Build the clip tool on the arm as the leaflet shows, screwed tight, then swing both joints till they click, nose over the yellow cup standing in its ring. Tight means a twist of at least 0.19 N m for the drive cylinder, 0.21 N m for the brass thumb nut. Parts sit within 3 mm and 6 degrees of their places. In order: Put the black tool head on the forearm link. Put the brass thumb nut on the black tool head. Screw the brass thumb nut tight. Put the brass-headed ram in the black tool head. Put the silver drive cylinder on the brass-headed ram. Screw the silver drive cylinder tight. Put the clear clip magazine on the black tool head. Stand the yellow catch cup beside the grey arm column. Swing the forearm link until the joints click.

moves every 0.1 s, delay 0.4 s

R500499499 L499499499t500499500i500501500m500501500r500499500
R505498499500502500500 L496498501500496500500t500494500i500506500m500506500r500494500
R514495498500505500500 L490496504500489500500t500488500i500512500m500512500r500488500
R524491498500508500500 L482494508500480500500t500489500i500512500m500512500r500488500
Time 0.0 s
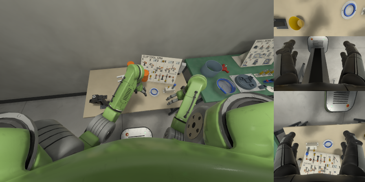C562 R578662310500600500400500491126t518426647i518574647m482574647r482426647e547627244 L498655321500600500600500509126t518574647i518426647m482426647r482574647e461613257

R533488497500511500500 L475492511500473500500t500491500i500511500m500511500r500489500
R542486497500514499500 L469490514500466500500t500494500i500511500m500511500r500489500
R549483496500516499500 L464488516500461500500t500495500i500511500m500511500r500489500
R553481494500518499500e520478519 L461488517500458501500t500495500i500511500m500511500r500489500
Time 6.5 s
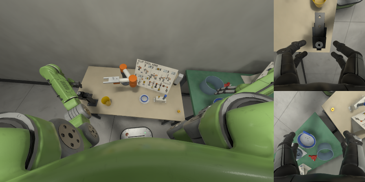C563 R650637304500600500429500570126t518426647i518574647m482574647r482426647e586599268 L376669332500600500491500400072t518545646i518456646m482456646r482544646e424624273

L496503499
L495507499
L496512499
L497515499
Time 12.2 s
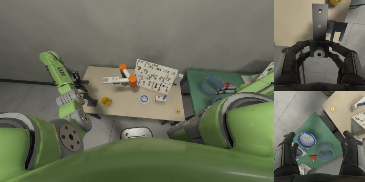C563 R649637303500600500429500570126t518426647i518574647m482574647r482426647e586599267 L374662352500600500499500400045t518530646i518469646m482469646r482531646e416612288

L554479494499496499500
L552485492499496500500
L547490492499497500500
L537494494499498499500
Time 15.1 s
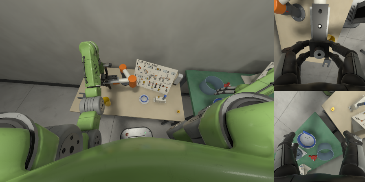C563 R649638303500600500429500570126t518426647i518574647m482574647r482426647e585600267 L436648353500600500509500400045t518530646i518469646m482469646r482531646e445612281

Le502484495
Le502484495
Le502484495
Le502484495
Le500485495
Le500485495
Le500485495
Le500485495
Le500485495
Le500485495
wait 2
L499497498
L499498498
L499500498
L499502499e500501499
L499504499e501501499
L500505498e501502498
L500506498e501503498
L499506498e501502497
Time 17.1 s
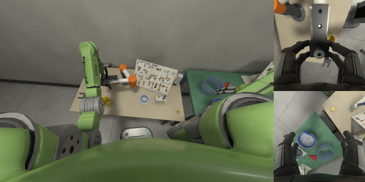C563 R649638303500600500429500570126t518426647i518574647m482574647r482426647e585600267 L436648353500600500509500400045t518530646i518469646m482469646r482531646e445613281

L499506499e500501498
L499504499e500501498
L499502499e501501499
L500501498e501500499
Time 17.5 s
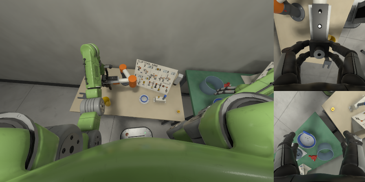C563 R649638303500600500429500570126t518426647i518574647m482574647r482426647e585600267 L436652353500600500509500400045t518530646i518469646m482469646r482531646e445614281

Le501499500
hold
hold
L499498499
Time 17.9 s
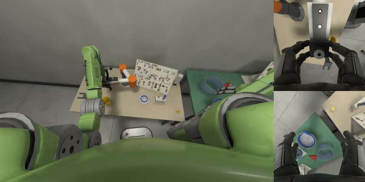C563 R649638303500600500429500570126t518426647i518574647m482574647r482426647e585600267 L436655353500600500509500400045t518530646i518469646m482469646r482531646e445615280

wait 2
L499500499t500487497i500520495m500519495r500480495
Lt500501500i500501500m500501500r500499500
Li500499500m500499500r500501500
Lt500501500i500499500m500499500r500501500
L499500498t500501500i500499500m500499500r500501500
Lt500502500i500498500m500498500r500502500
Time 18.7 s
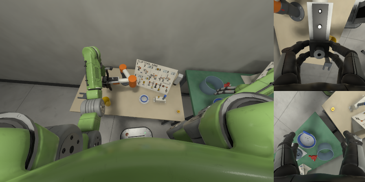C563 R649638303500600500429500570126t518426647i518574647m482574647r482426647e585600268 L436656353500600500509500400046t518531646i518469646m482469646r482531646e445615280

Lt500508500i500492500m500493500r500508500
Lt500507500m500492500r500507500
Li500495500m500495500
hold
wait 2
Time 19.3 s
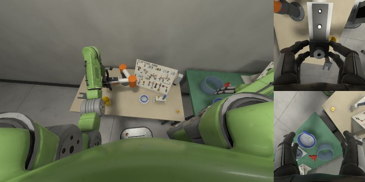C563 R649638303500600500429500570126t518426647i518574647m482574647r482426647e585600268 L436656353500600500509500400055t518535646i518464646m482465646r482535647e445615280

R495508500500502500500t500505500i500495500m500495500r500505500 L499494499
R491519501500504500500t500511500i500489500m500489500r500511500e491509498 L499487499
R487531501500507500500t500512500i500489500m500489500r500511500 L499480499501500500500
R484540502500509500500t500509499i500489499m500489499r500511499 L496476499501499500500e499478501
R480549502500511500500t500506500i500489500m500489500r500511500 L487473495500494500500e496473498
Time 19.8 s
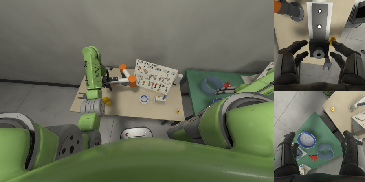C563 R649638303500600500429500570126t518426647i518574647m482574647r482426647e585600268 L436656353500600500509500400065t518540646i518460646m482460646r482540646e445615280

R477553503501512499500t500505500i500489500m500489500r500511500 L475472490500488500500e492472495
R473555502501513499500t500505500i500488500m500488500r500512500 L459478484500481500500e487480493
R470554502500514500500t500507500i500489500m500489500r500511500 L448485479500476500500e483488491
R467553501500516500500t500508500i500489500m500489500r500511500 L443490475499473500500
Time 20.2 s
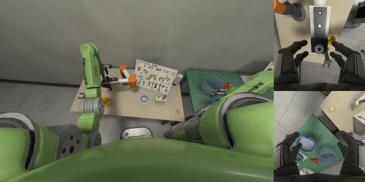C563 R645651304500600500436500577106t518439647i518561647m482561647r482439647e580607266 L435649354500600501509501400065t518540646i518460646m482460646r482540646e445610280

R465552501501517499500t500509500i500488500m500488500r500512500 L443492473499472500500
R466552500501519499500t500509500i500488500m500488500r500512500 L445496470500472500500
R467552500501520500500t500509500i500489500m500489500r500511500 L447499467500472501500
R468552500500520500500t500509500i500495500m500495500r500505500 L450501464499472501500
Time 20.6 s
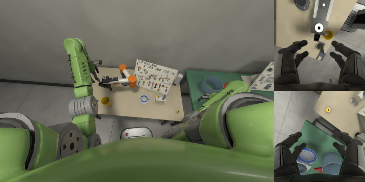C563 R634674306500600500451500587085t518446647i518547647m482547647r482453647e571619263 L420639348500600501534501406065t518540646i518460646m482460646r482540646e440602277

R468552501500519500500t500510500i500496500m500496500r500504500 L451503462499472500500
R471548502501517500500t500502500i500496499m500496499r500504499 L453503461500472500500
R474541503501514500500t500509498i500483496m500483496r500517496 L454502459500472501500
R479531502501510500500t500504500i500499500m500499500r500501500 L455501457499472501500
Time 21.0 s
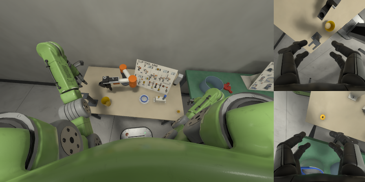C563 R621696307500600500477500597061t518457647i518534647m482534647r482466647e561626258 L398638336500600501569501427065t518540646i518460646m482460646r482540646e433602272

R485522502501507500500t500505500r500497501 L455500456499472500500e485496487
R492512501501504500500i500508502m500508502r500492502 L457499456500472500500e484495486
R498504500 L459499454500472501500e484498486
L462499451499471501500
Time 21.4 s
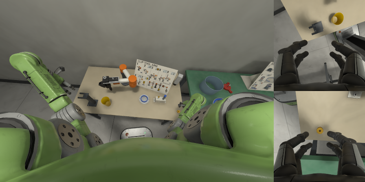C563 R608717308500600499501501600045t518465646i518527646m482527646r482473646e557631256 L378639320500600501592500461065t518540646i518460646m482460646r482540646e426604266

L465498450499470501500
L470498453500472501500
L475498459500476501500
L482499468499481500500
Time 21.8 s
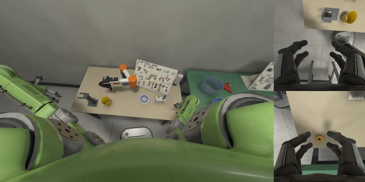C563 R604723308500600500508500600043t518470646i518529647m482529647r482471647e556632255 L359639301500600501600500501065t518540646i518460646m482460646r482540646e419603260

L487499476499486500500
L494499486500492501500
hold
hold
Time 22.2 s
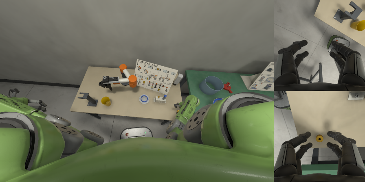C562 R604723309500600500508500600043t518470646i518530647m482530647r482470647e556632255 L346639282500600501591500541065t518540646i518460646m482460646r482540646e413604254

hold
hold
hold
R501500499 L501499500
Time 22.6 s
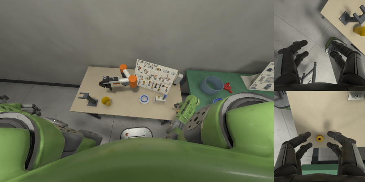C562 R604723309500600500508500600043t518470646i518530647m482530647r482470647e556632255 L343639275500600501585500553065t518540646i518460646m482460646r482540646e411604252

hold
L502499499
R501500500
hold
R501500499500499500500
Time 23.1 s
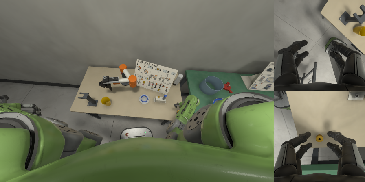C562 R604723309500600500508500600043t518470646i518530647m482530647r482470647e556632255 L343638276499600500585500552065t518540646i518460646m482460646r482540646e411604253

R501502498500493500500
R502505497500487500500
R502511497500488500500
R501516497500492500500
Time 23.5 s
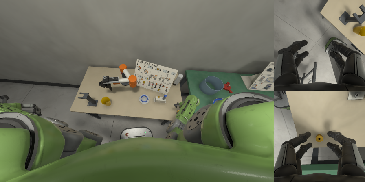C562 R604723309500600500508500600043t518470646i518530647m482530647r482470647e556632256 L343638276499600500585500552065t518540646i518460646m482460646r482540646e411604252

R501519499500496499500
R501519499
R501515499
R500510499
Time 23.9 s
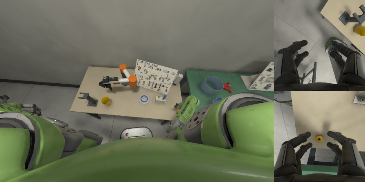C562 R605725308500600500495500600043t518470646i518530647m482530647r482470647e557633256 L343638276499600500585500552065t518540646i518460646m482460646r482540646e411604253

R500506499
hold
hold
R500499499
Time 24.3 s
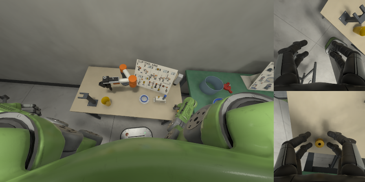C562 R605733308501600500491500600043t518470646i518530647m482530647r482470647e558635258 L343638276499600500585500552065t518540646i518460646m482460646r482540646e411604252

hold
hold
hold
Rt500505500i500495500m500495500r500505500
hold
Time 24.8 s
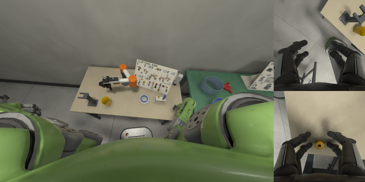C562 R605734308501600500491500600043t518470646i518530647m482530647r482470647e559635258 L343638276499600500585500552065t518540646i518460646m482460646r482540646e411604252

Ri500495500m500495500r500505500
Rt500504500i500495500m500495500r500505500
Rt500504500i500495500m500495500r500505500
Rt500504500i500495500m500495500r500505500
Rt500504500i500495500m500495500r500505500
Rt500504500i500495500m500499500r500502500
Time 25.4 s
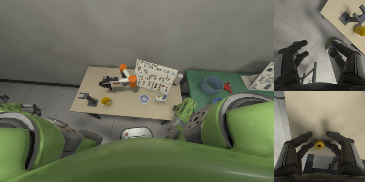C562 R605734308501600500491500600034t518475646i518525647m482525647r482475647e559635258 L343638276499600500585500552065t518540646i518460646m482460646r482540646e411604252

Rt500504501i500495500r500500499
Rt500504500i500494500r500500499
Rt500505500i500494500
Rt500506500i500494500
